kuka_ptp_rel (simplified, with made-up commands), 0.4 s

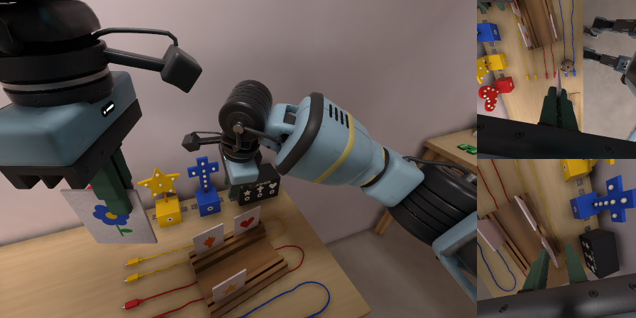R joints 103 11 -68 92 -110 99 -31, 522 14 1019, 20 14 -97, 94 25 23, 25. L joints 155 36 -94 118 -52 93 -8, 342 126 1181, 1 1 -100, -100 0 -1, 3. Torso joints 433. Base. Camera 185 0 1357, 79 -1 -61, -1 -100 0

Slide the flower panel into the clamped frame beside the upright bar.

R: PTP_REL {A1 -1.83, A2 -10.66, A3 -6.62, A4 -8.74, A5 1.58, A6 0.74, A7 -7.99}
L: PTP_REL {A1 0.14, A2 0.19, A3 0.13, A4 0.24, A5 0.17, A6 0.07, A7 0.12}
L: GRIP(0.0)
